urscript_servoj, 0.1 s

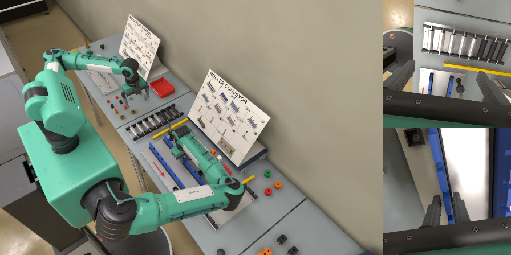R joints 68 16 -96 98 67 -82 -5, 487 23 46, 0 0 -100, -100 1 0, 22. L joints 76 75 -77 127 86 -91 140, 442 359 238, 1 0 -100, 100 -2 1, 110. Torso joints 768. Base. Camera 79 -618 1217, 37 52 -77, 80 -60 -1
servoj([1.1872, 0.2764, -1.6741, 1.7058, 1.1711, -1.4241, -0.0804]) # right
rq_move(204) # right
servoj([1.3193, 1.3150, -1.3422, 2.2137, 1.5022, -1.5921, 2.4418]) # left
rq_move(0) # left
set_torso([0.768])
set_base([0.000, 0.000, 0.0000])

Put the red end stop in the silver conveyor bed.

servoj([1.1922, 0.2789, -1.6708, 1.7132, 1.1755, -1.4298, -0.0783]) # right
set_base([0.000, 0.000, -0.0002])
